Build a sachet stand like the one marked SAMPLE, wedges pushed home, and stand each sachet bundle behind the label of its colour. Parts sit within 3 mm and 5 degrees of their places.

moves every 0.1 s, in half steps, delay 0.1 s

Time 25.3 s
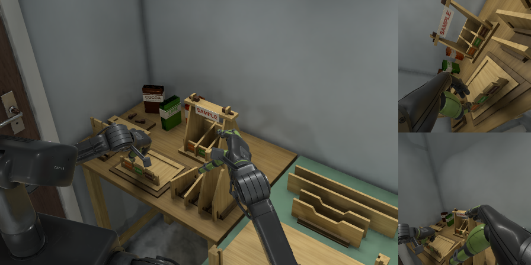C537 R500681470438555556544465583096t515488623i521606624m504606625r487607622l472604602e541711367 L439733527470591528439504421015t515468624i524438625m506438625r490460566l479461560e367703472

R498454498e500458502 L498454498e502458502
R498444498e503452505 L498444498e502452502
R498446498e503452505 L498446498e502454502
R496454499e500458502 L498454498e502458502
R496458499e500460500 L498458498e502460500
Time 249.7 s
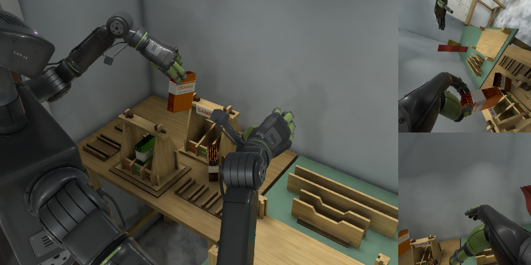C537 R526647448482555582584465542096t515488623i521606624m504606625r487607622l472604602e499676339 L474668540540586531428509569027t515475624i524433626m506433625r490457556l478458551e379670541

hold
L498498498
hold
hold
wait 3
L498498500
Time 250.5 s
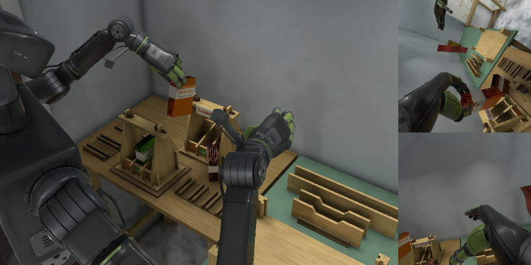C537 R526647448482555582584465542096t515488623i521606624m504606625r487607622l472604602e499677339 L474670540540587530428509568027t515475624i524433626m506433625r490457556l478458551e378671540

hold
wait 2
B498497500
B493491500
L497494497502500500500 B485481500
L498492490 B477471500
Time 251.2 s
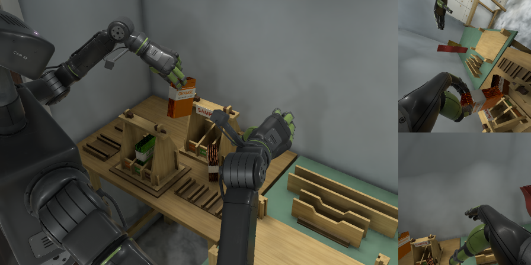C537 R526647446482555581584465542096t515488623i521606624m504606625r487607622l472604602e499676337 L474671538540587530428510568027t515475624i524433626m506433625r490457556l478458551e378671538

B470463501
B466457501
B462452501
B461450500
B461450500
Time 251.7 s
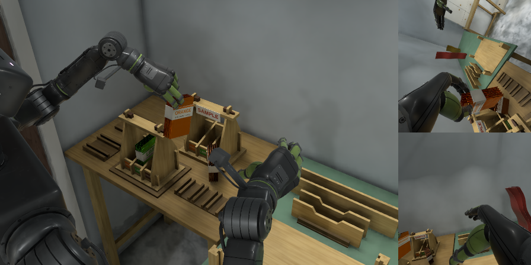C537 R525647416482555582584465542096t515488623i521606624m504606625r487607622l472604602e499676311 L473670508540587531428509568027t515475624i524433626m506433625r490457556l478458551e378671512

B463453501
B466458501
B472464500
B478471500
B485481501
